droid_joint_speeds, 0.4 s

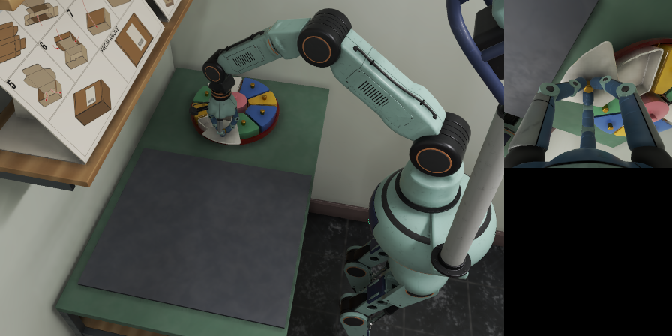R joints 16 47 77 2 50 67, 578 -162 95, 1 1 -100, 10 -100 -1, 9, tips 0 -11 146, 11 6 146, -12 7 146. Torso joints 308. Base. Camera 259 857 1177, 14 -63 -77, -98 -21 0

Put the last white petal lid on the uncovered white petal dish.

[0.19, 0.41, -0.78, 0.01, 0.38, 0.36, 1.00, 0.000, 0.000, 0.000, 0.000, 0.000, 0.000, 0.000, 0.000, 0.000, 0.000, 0.000, 0.000, 0.000]
